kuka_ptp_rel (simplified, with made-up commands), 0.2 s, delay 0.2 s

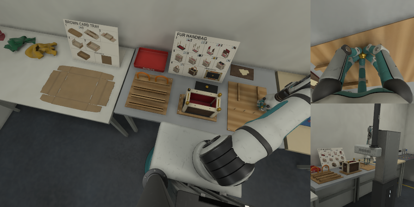R joints 43 73 66 0 41 -155, 533 -440 17, 0 0 -100, -37 93 0, 15, tips 0 -15 146, 16 -5 146, 10 13 146, -10 12 147, -14 -4 146. Torso joints 874. Base. Camera 0 198 938, 38 9 -92, 24 -97 0

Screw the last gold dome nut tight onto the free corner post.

PTP_REL {A1 -0.08, A2 -2.68, A3 2.28, A4 0.00, A5 0.43, A6 -0.17}
GRIP(0.0)
SET_little({little_x 1.0, little_y -0.8, little_z 0.0})
